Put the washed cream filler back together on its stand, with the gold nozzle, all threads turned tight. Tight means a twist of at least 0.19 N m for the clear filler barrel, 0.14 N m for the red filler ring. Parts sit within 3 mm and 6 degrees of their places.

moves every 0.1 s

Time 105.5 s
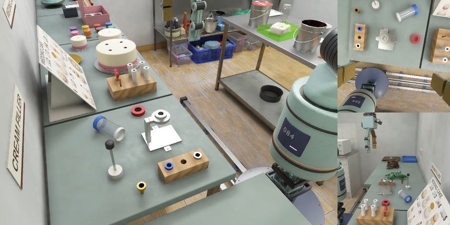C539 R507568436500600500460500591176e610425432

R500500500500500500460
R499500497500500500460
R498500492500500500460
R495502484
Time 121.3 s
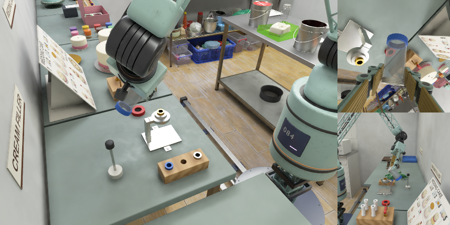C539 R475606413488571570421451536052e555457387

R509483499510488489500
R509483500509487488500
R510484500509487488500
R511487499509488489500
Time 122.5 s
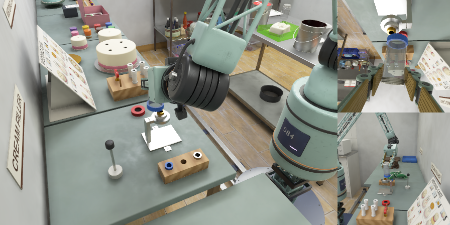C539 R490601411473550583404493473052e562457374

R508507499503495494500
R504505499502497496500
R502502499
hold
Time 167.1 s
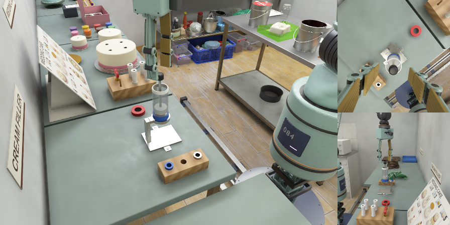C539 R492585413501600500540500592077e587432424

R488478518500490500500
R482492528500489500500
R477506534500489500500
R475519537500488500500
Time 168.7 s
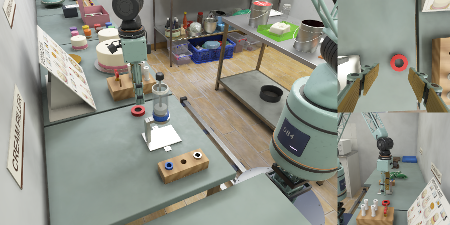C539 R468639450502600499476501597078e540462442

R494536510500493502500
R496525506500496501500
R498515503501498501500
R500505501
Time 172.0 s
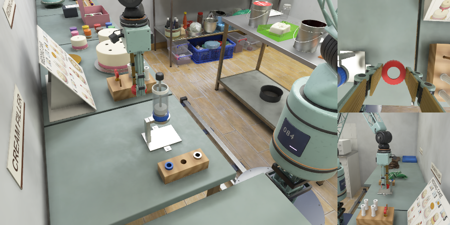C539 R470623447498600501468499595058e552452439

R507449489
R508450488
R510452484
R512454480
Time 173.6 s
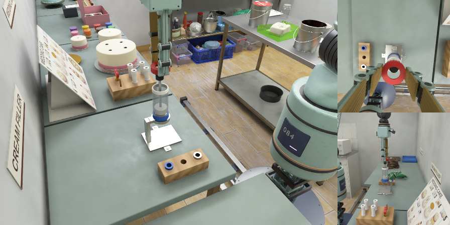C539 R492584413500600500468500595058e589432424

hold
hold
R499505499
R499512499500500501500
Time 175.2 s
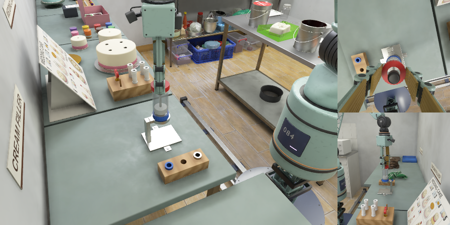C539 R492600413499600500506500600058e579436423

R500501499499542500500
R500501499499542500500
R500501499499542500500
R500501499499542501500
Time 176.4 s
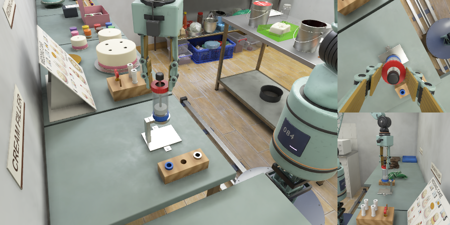C539 R492600413501600501595500470058e578436423

R498501499499542502500
R498501499499542502500
R498501498500542502500
R498501499500542501500
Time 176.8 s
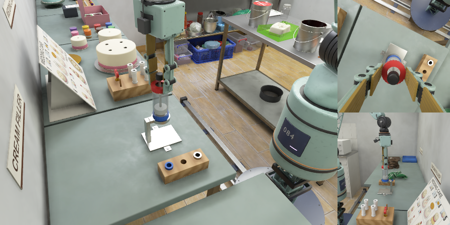C539 R492600413500600500561500421058e578436423

R498501499500537501513
R498501499500522502500
hold
hold
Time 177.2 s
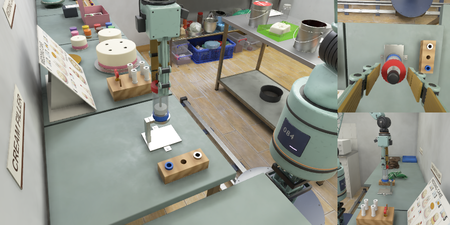C539 R492601413499600500530500405071e579436423

R500500500500495500500
R500500500500480500500
R500500500500466500500
R501499500500459500500
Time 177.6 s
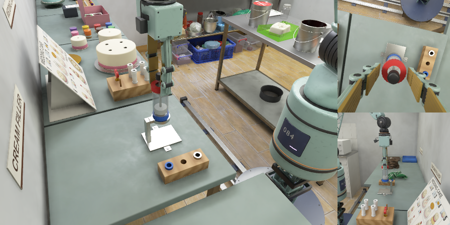C539 R492601413499600500554500416071e579436423

R500500500501459500500
R500500500501459500500
R500500500500459500500
R500500500500459500500
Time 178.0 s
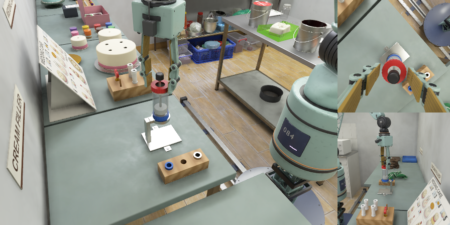C539 R492601413499600500592501462071e579436423

R500500500500459500500
R500500500501459500500
R500500501501459500500
R500500500501458500500
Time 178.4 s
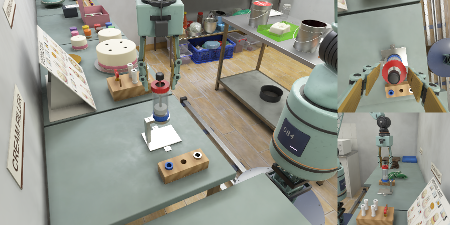C539 R492601413499600500598501521071e579436423

R500500500500458500500
R500500500500459500500
R500500500500459500500
R500500500501459500500
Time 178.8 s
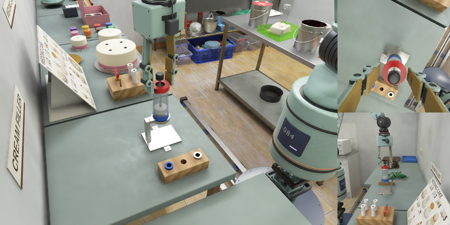C539 R492601413499600500568501573071e579436423

R500500500501459500500
R500500500501459500500
R500501500500459500500
R500500500500459500500
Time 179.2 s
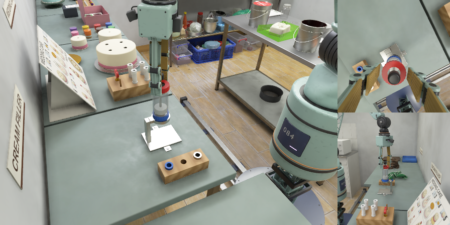C539 R492601413499600500515500599071e579436423

R500500500500459500500
R500500500501459500500
R500500500501459500500
R500500500501459500500
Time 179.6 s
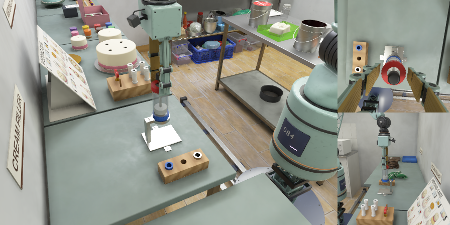C539 R492601413499600500456499590071e579436423

R500500500500459500500
R500500500500459500500
R500500500500459500500
R500500500501459500500
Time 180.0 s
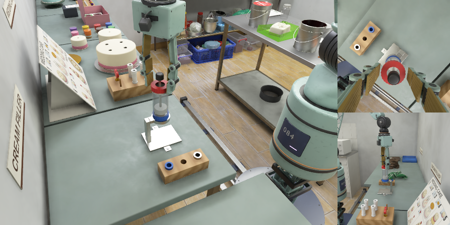C539 R492601413499600500413499549071e579436423

R500500500501459500500
R500500500501459500500
R500500500500459500500
R500500500500459500500
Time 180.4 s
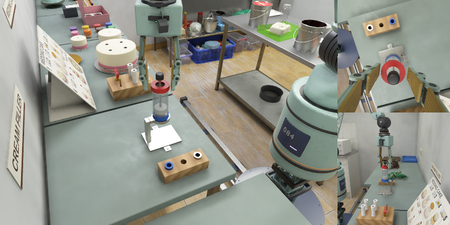C539 R492601413499600500400499491071e579436423

R500500500500459500500
R500500500501459500500
R500500500501459500500
R500500500500459500500
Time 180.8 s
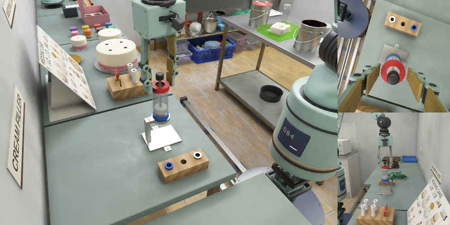C539 R492601413499600500423500436071e579436423

R500500500500460500500
R500500500500472500500
hold
R500500500500498500500
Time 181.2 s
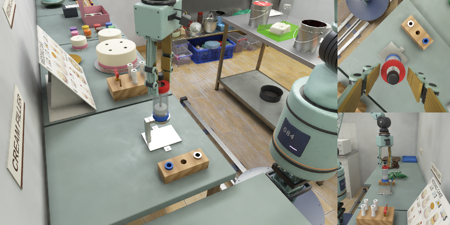C539 R492601413499600500454500411071e579436423

R500500500500500500478
hold
hold
hold
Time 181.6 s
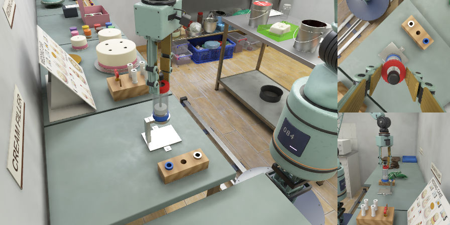C539 R492601413499600500454500411059e579436423

hold
hold
R499500499500502500500
R499500499500514500500
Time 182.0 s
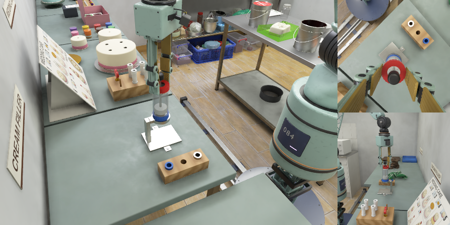C539 R492601413499600500452500412058e579436423

R499500499500530500500
R499500499499539500500
R499500499499541500500
R499500499499542500500
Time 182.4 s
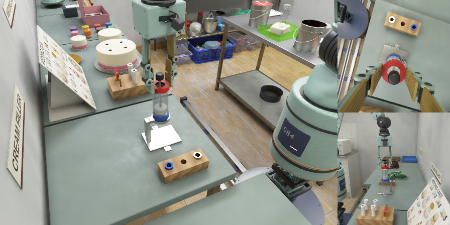C539 R492601413500600501413500450058e579436423

R499500499499542500500
R499500499499542501500
R499500499499542501500
R499500499499542501500
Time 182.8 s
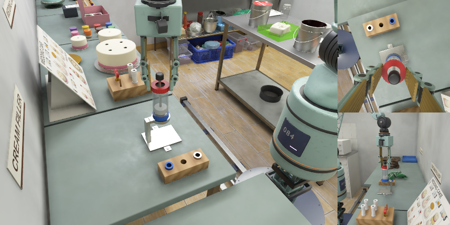C539 R492601413500600501400500508058e578436423

R499500499499542501500
R499500499499542501500
R498500499499542501500
R498500499499542501500
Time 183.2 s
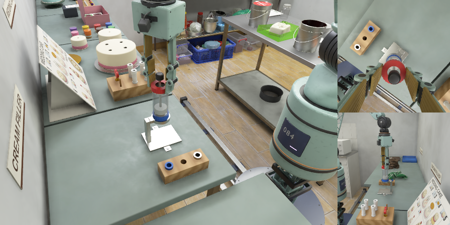C539 R492601413500600501423500564058e578436423

R498500499499542501500
R498500499499542501500
R498500499499542502500
R498500499499542502500
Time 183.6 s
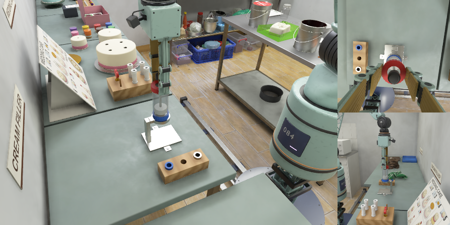C539 R492601413500600500473500596058e578436423

R498500499500542501500
R498500499500542501500
R498500499500542501500
R498500500500542501500
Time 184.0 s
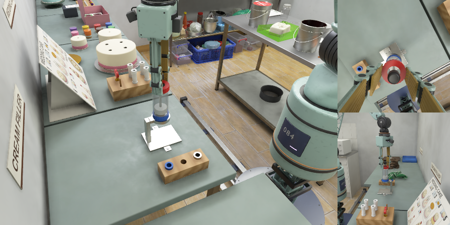C539 R492601413500600500532500595058e578436423

R498500500500542501500
R498500500500542501500
R498500500500542501500
R498500500500542501500
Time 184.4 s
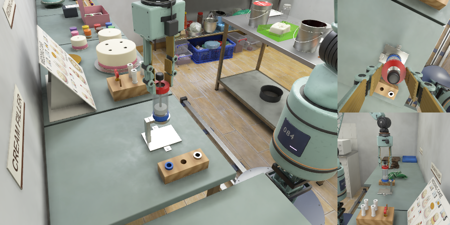C539 R492601413500600500580500560058e578436423

R498500500500542501500
R498500500500542501500
R499500500500542501500
R499500500500542501500
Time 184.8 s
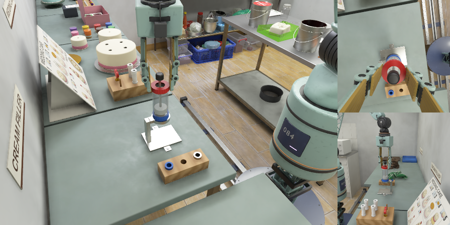C539 R492601413500600500600500503058e578436423

R499500500500542501500
R499500500500542501500
R499500500500541501500
R499500500500541501500
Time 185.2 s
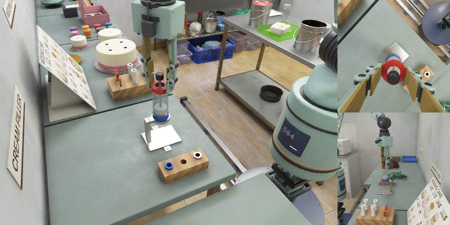C539 R492601413500600500584500446058e578436423

R499500500500541501500
R499500500500541501500
R499500500500541501500
R499500500500534501500
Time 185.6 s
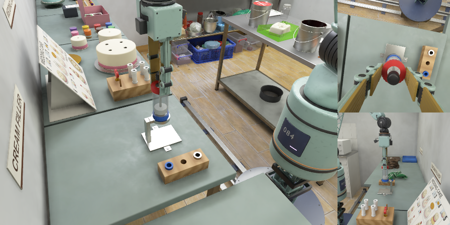C539 R492601413500600500539500408058e578436423

R499500500500518501500
R499500500500505501500
hold
hold
R499500500500499501513
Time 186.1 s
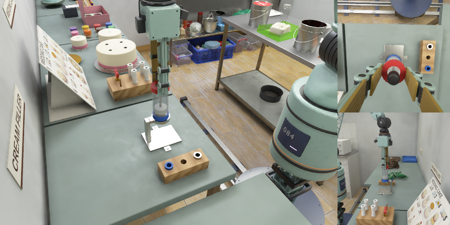C539 R492601413500600500530500405058e578436423

hold
hold
hold
R501500500500492500500
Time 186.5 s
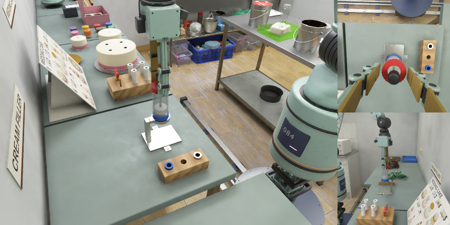C539 R492601413499600500530500405071e578436423

R501500500500477500500
R500500500501464500500
R500500500501459500500
R500500499500459500500
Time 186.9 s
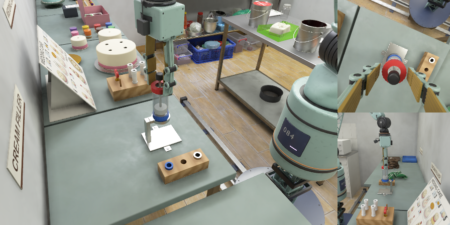C539 R492601413499600500568501427071e578436423

R500500500500459500500
R500500500500458500500
R500500500500458500500
R500500500500459500500
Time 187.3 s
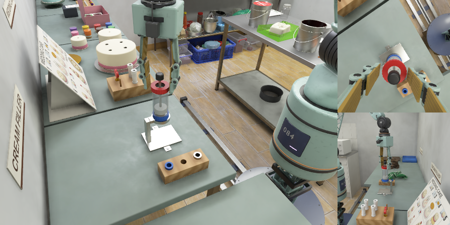C539 R492601413499600500598501479071e578436423

R500500500501459500500
R500500500501459500500
R500500500500459500500
R500500500500459500500
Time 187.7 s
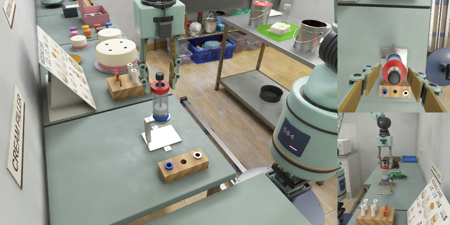C539 R492601413499600500592501538071e578436423

R500500500500459500500
R500500500501459500500
R500500501501459500500
R500500500500459500500
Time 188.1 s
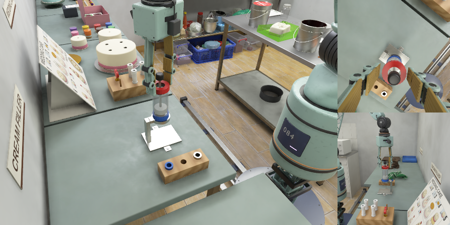C539 R492601413499600500554500584071e578436423

R500500500500459500500
R500500500500459500500
R500500499501459500500
R500500500501459500500
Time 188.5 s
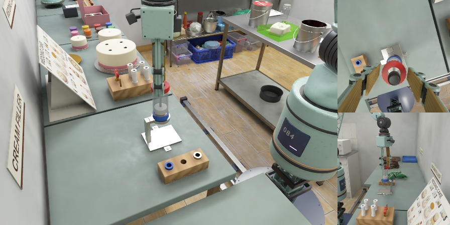C539 R492601413499600500497500600071e578436423

R500500500500459500500
R500500500500459500500
R500500500500459500500
R500500500501459500500
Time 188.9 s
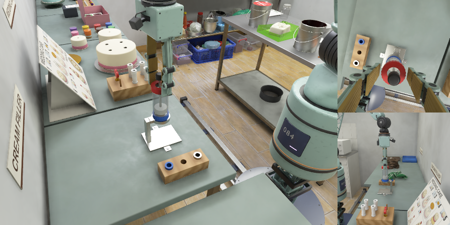C539 R492601412499600500441500581071e578436423

R500500501501459500500
R500500500500459500500
R500500500500459500500
R500500500500459500500
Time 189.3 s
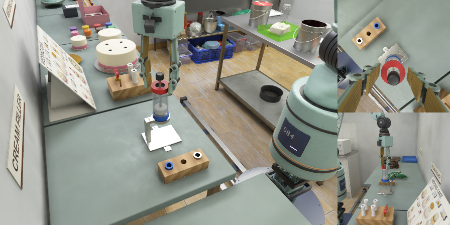C539 R492601413499600500406499533071e578436423

R500500500501459500500
R500500500501459500500
R500500500500459500500
R500500500500459500500
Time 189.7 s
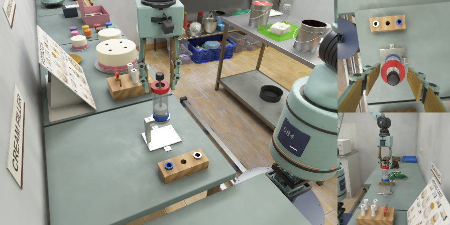C539 R492601413499600500404499473071e578436423

R500500500500459500500
R500500499500459500500
R500500500500459500500
R500500501501462500500
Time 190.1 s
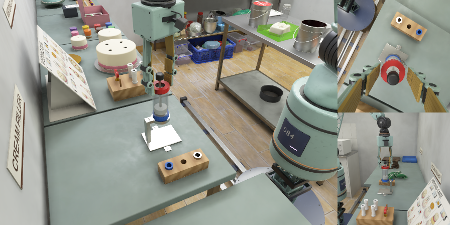C539 R492601413499600500436499423071e578436423

R500500500501475500500
hold
hold
R500500500499500500478
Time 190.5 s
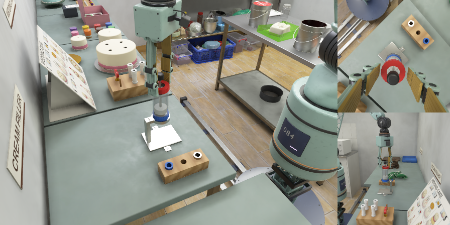C539 R492601413499600501454500411071e578436423

hold
hold
hold
hold
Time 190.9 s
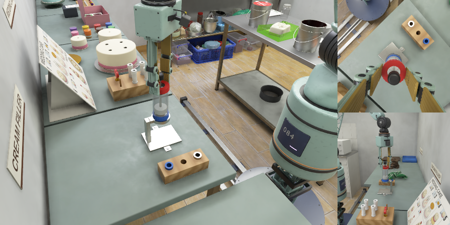C539 R492601413499600500455500411058e578436423

hold
R500500499500503500500
R500500499500517500500
R500500499500533500500
